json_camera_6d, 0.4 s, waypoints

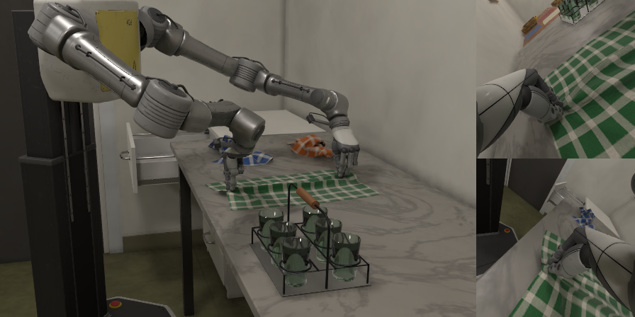R -19 81 1565, -1 96 29, -27 -28 92, 0, tips 17 42 135, 25 56 136, 9 58 136, -11 47 60. L 329 47 1676, 0 96 26, -28 -25 93, 0, tips 17 -41 134, 23 -54 136, 6 -48 134, -11 -46 61. Base. Camera 1319, 0 -96 -26
{"right": {"position": [-0.019, 0.081, 1.565], "rotation": [-0.962, 0.072, -0.263, -0.273, -0.276, 0.922], "gripper": 0.000, "thumb": [0.017, 0.042, 0.135], "index": [0.025, 0.056, 0.136], "middle": [0.009, 0.058, 0.136], "ring": [-0.011, 0.047, 0.060]}, "left": {"position": [0.329, 0.047, 1.676], "rotation": [-0.961, 0.078, -0.267, -0.278, -0.253, 0.927], "gripper": 0.000, "thumb": [0.017, -0.041, 0.134], "index": [0.023, -0.054, 0.136], "middle": [0.006, -0.048, 0.134], "ring": [-0.011, -0.046, 0.061]}, "base": [0.000, 0.000, 0.000]}

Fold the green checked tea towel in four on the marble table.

{"right": {"position": [-0.018, 0.067, 1.562], "rotation": [-0.962, 0.072, -0.264, -0.274, -0.277, 0.921], "gripper": 0.000, "thumb": [0.021, 0.073, 0.121], "index": [0.021, 0.039, 0.129], "middle": [0.005, 0.042, 0.128], "ring": [-0.011, 0.047, 0.060]}, "left": {"position": [0.329, 0.033, 1.671], "rotation": [-0.961, 0.077, -0.266, -0.277, -0.253, 0.927], "gripper": 0.000, "thumb": [0.021, -0.070, 0.122], "index": [0.021, -0.038, 0.129], "middle": [0.005, -0.037, 0.128], "ring": [-0.011, -0.047, 0.060]}, "base": [0.000, 0.000, 0.000]}
